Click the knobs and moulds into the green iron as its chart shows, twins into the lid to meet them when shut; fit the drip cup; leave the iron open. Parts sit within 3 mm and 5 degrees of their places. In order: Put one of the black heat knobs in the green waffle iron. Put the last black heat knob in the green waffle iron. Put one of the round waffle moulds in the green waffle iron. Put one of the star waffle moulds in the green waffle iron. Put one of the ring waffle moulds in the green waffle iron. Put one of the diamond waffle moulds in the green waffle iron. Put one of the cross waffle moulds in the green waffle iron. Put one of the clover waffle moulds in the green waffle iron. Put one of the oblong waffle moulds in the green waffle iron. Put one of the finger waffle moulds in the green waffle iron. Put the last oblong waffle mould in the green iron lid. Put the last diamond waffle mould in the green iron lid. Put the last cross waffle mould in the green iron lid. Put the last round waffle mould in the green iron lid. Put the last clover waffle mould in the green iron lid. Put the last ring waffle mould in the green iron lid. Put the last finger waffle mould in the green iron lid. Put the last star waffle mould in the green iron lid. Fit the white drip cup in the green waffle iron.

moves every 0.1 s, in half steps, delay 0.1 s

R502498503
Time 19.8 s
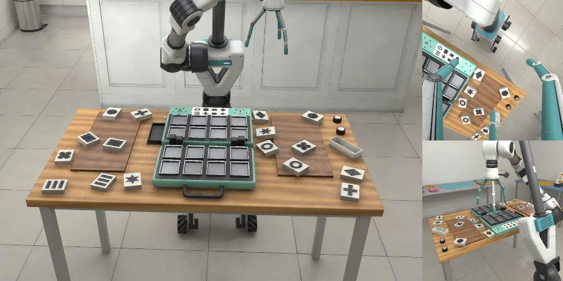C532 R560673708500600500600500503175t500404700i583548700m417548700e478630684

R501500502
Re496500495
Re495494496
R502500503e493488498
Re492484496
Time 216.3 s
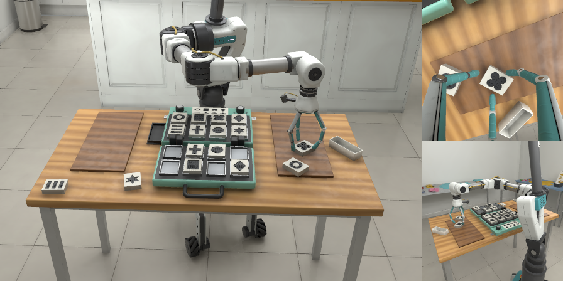C532 R583735617500600500578500562071t500458699i536521699m464521699e491662624

hold
R502502503500500500500
Rt500503500i497498500m502499500
Rt500508500i492496500m507496500
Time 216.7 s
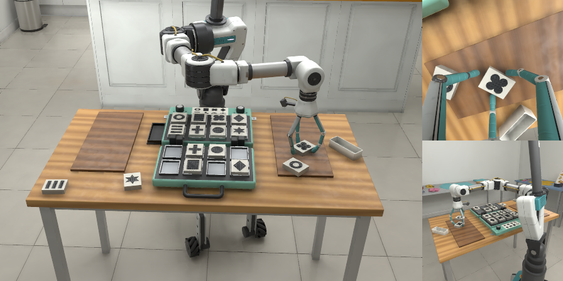C532 R583738617500600500578500562072t500457699i537521700m463521699e491664624

Rt500501500i498499500m502499500
Rt500507499i491495498m509495499
Rt500511498i484491496m516491497
Rt500516497i478488495m522488495
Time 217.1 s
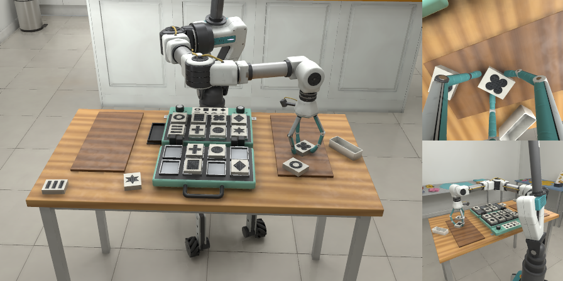C532 R583738617500600500578500562060t500465699i532518699m467518699e491664624

Ri479490495
Ri479491495
hold
hold
Rm521492495
Ri479492495
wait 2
R498480501
R496460501500496500500
R484432492500488500500e484464499
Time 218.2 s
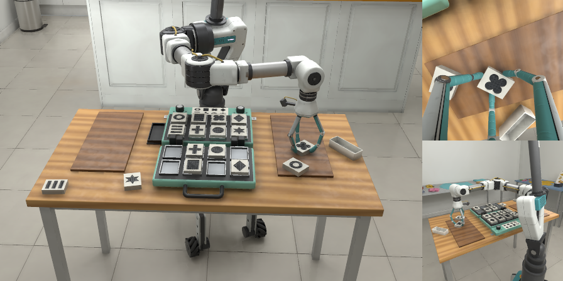C532 R583737617500600500578500562055t500469698i531516699m468516699e491664624

R466414486500478500500e470456497
R441414469500472500500e448460492
R418428459500470500500e427474488
R400452448500470500500t500509498m522492495e412488484
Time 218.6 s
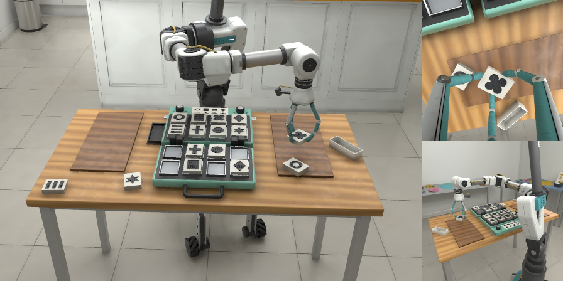C532 R576723613500600500569500572055t500469698i531516699m468516699e485657623

R393468443500468500500e406498486
R391482443500468503500e404504490
R391490443500468503500e407510493
R391496443500468503500e408512498
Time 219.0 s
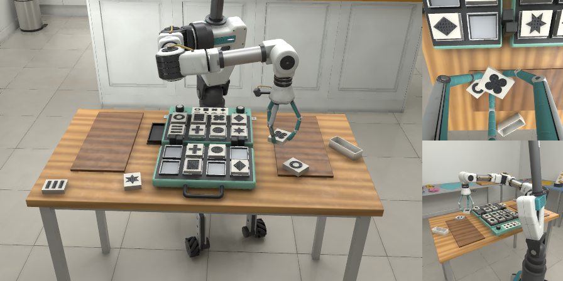C532 R556718603500600500554500584055t500469698i532516699m468516699e468655621

R389496441500468500500e410514501
R389496441500468500500i478493494m522493494e411514505
R391496443498468501500e418514508
R392498441500468503500e423514511
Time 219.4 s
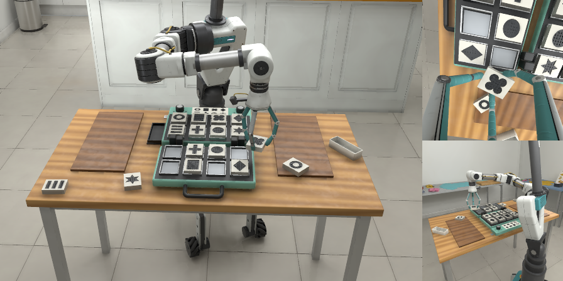C532 R536718592501600500536500593055t500469698i531516699m468516699e451657621

R391498443500468503500e427514513
R391502443498470501500e427516516
R395506445498470501500e432518517
R412512454498474501500e450514513
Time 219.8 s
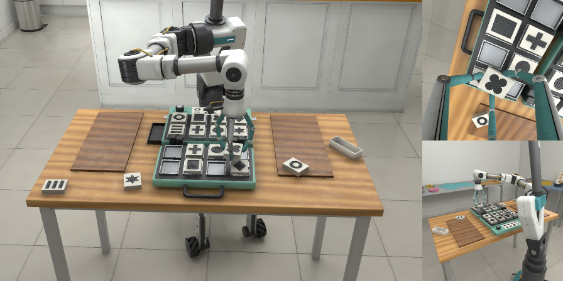C532 R516718581500600500517500599055t500469698i531516699m468517699e437660623

R434516467501478502500
R464518482
R485516494498494501500
R497510500
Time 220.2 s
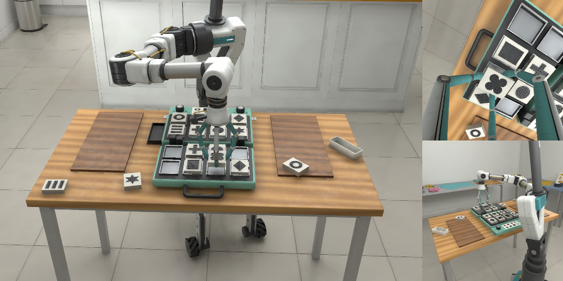C532 R504722575500600501505499600055t500469698i531516699m468517699e429662625

R502504503
R502502503
Ri477493495m523493495
hold
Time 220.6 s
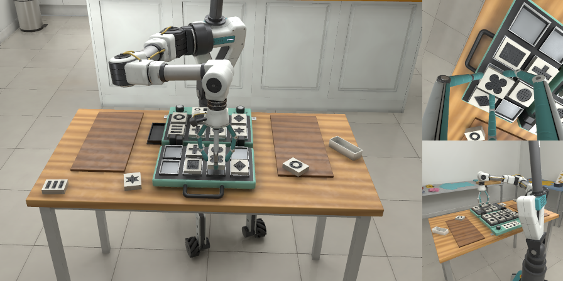C532 R504724574499600499504501600055t500469698i531516699m468517699e428663625

hold
R501508504503502498500
R499518506505502496500
R499524506
R501520504
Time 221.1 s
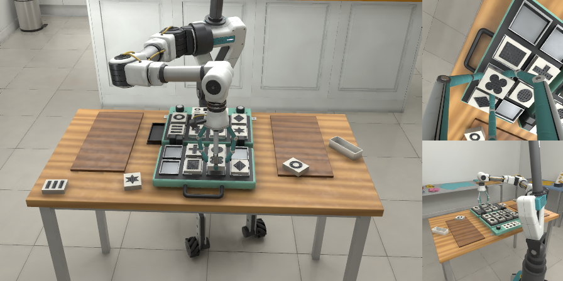C532 R504725575501600501505499600055t500469698i531517699m468517699e428664625

R501510504
R501506504t500506499i482495496m518495496
Rt500502500i494498499m506498499
R501498502t500499500i501500500m499500500
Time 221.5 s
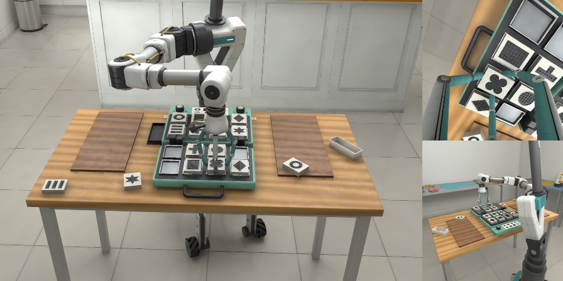C532 R504729575501600502505498600056t500469698i532517699m468517699e427666625

Rt500499500i501501500m499501500
Rt500498500i501501500m499501500
Rt500498500i501501500m499501500
Rt500494500i504503500m496503500
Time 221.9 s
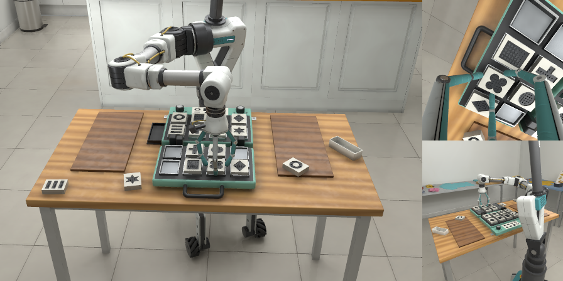C532 R504729575501600502505498600060t500468698i534518699m466518699e427666625

Rt500493501m497503500
Rt500494501i502502500m499502500
Ri500501500
R501496504
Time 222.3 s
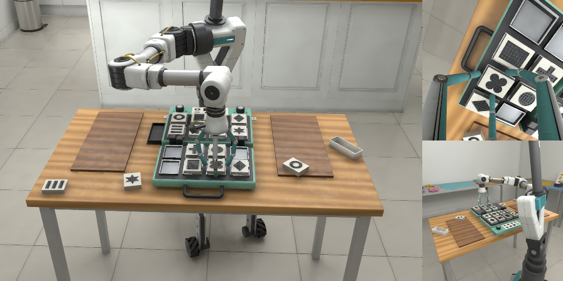C532 R504729575501600502505498600070t500460699i537520699m463521699e427666625

R501488504t500499500
R501480504
R501474504i499500500m501500500
R503474508t500502500i498499500m502499500
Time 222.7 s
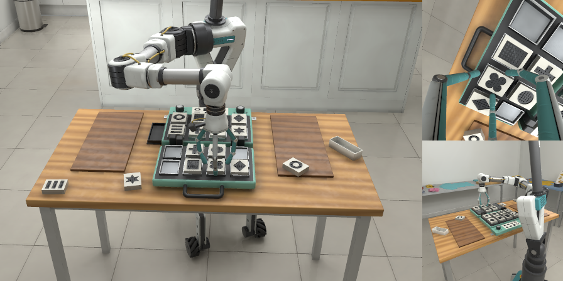C532 R504727575501600502505498600071t500459699i537521699m464521699e427665625

R504482512498500501500t500508500i493496500m507496500
R504490515497500502500t500506500i495497500m505497500
R503498513t500504500i493496499m507496499
R503502510i499500500m501499500
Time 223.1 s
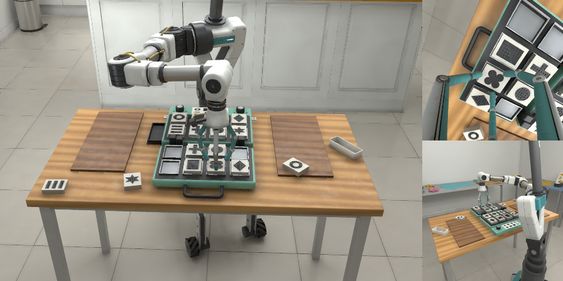C532 R505725577500600501505499600058t500465699i531518699m469518699e427664626

R503512508t500504500i496498500m504498500
R501520504
R500528503t500500501i499500500m501499500
R500532503t500506499i491495498m509495498
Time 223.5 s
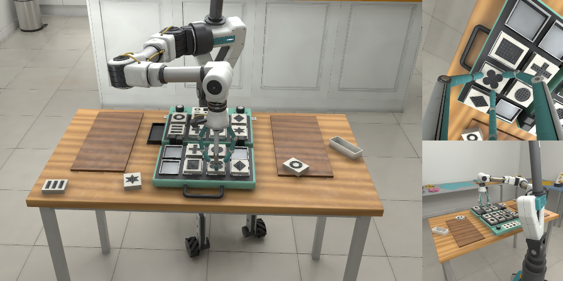C532 R505726577500600500505500600051t500468699i528516699m473516699e427665626

R501536502t500513497i483490496m517490496e497512500
R501534502t500516496i480489495m520488495
R501510504t500513498i486492498m511494498
R500486510t500506500i501500501m498501501
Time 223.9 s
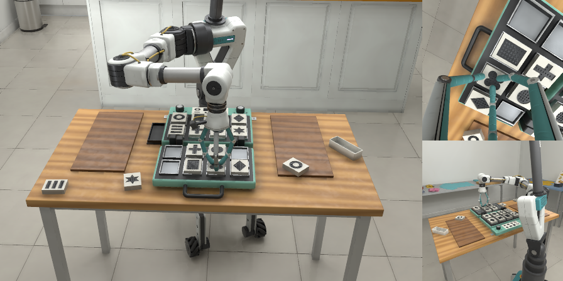C532 R505728576500600498506502600022t500473696i512507694m490506695e427665626

R501480512t500493503i518510505m481511505
Rt500487504
R501488504500500500500t500491503
Rt500499500i503502501
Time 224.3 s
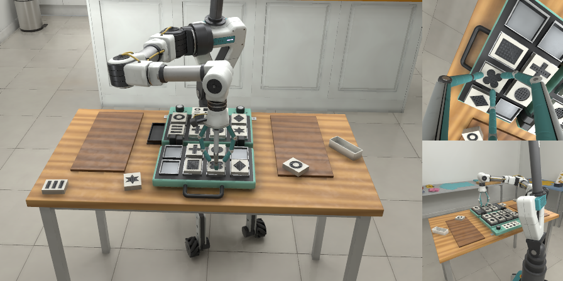C532 R505725577500600500505500600050t500467700i527515699m473515699e427664626

hold
hold
R505486504
R512472506500498500500t500499500i501501500m499501500
R539464508500490500500t500497500i503501500m497501500
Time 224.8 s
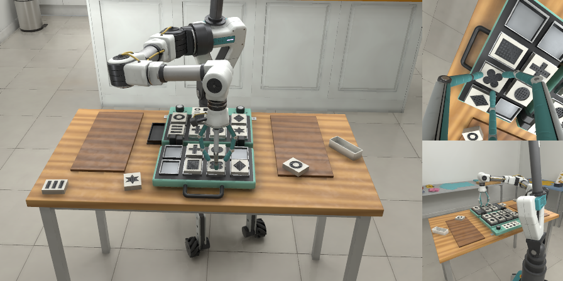C532 R505725577500600500505500600052t500467699i528516699m472516699e427664626

R573464512500478500500t500499500i501501500m499501500
R602472515498468501500t500495500i504502500m496502500
R619480520498464501500t500499500i501501500m499501500e596488477
R624488521500462500500t500494500i506503500m494503500e601490481
